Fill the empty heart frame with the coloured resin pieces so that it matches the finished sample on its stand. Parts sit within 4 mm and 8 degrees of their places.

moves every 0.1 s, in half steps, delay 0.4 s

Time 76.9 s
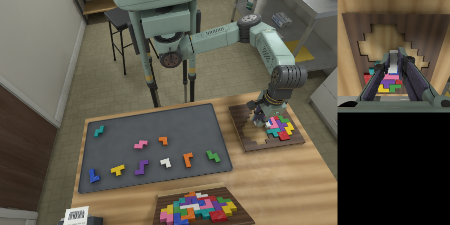C556 R578662342499600500487500599016e576617431

R500512500
R500512500
R502510500
R502508500
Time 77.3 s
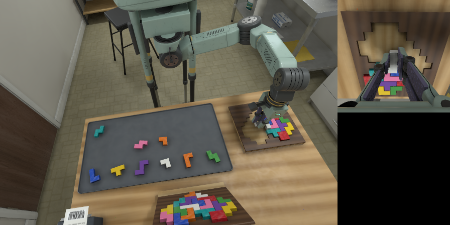C556 R578664341497600500487500599016e576619430

R500504500
hold
hold
R500502500500500502510
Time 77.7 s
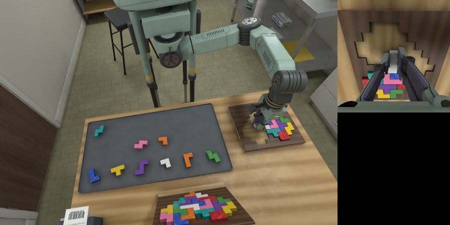C556 R578666341497600500487500599016e577620430

R500502500500500502505
hold
hold
R500498500
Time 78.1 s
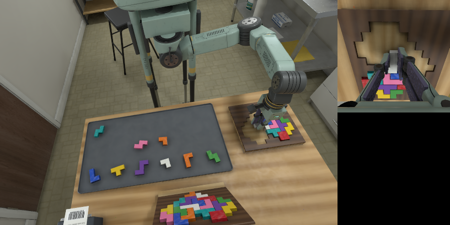C556 R578666341498600500487500599016e577620430

R500490500
R498480500
R490472498500496500500
R472468491500490500524
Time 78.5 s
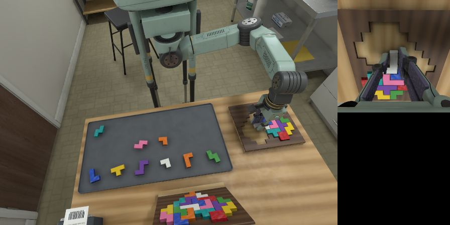C556 R578667341497600500487500599022e577620430

R437470480500476500500
R401474469500464500500
R375478460502454498500
R365486458502450498500
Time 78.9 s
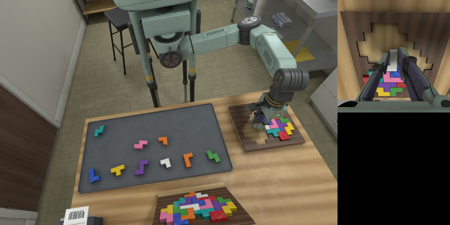C556 R578663341497600500486500599022e576619430

R357494455502446500500
R357498457500446502500
R355500455500446502500e475484411
R359500457500448500500e475510397
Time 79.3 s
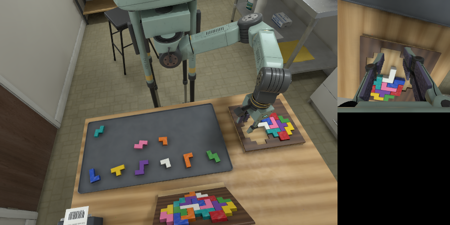C556 R559657335498600500463499593045e574612424

R357500455500448500500e466508391
R361500455500448500500e451492396
R357500455500446500500e442498390
R359502457500446500500e433506392
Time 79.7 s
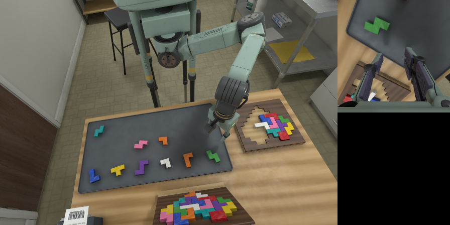C556 R529656326499600500430499572046e569605407

R359504455500446502500e425512394
R365508458498448500500e415502405
R373514460498452500500
R389518466498460500500
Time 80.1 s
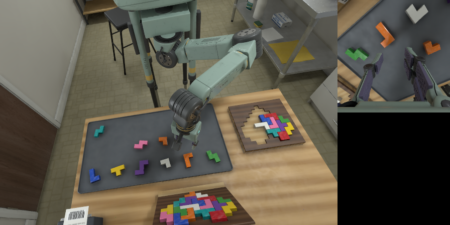C556 R499656317500600500408500540046e559605384

R429518478500472500500e449516454
R466518487498486502500e481534471
R488516494498494502500e498530486
R498510498
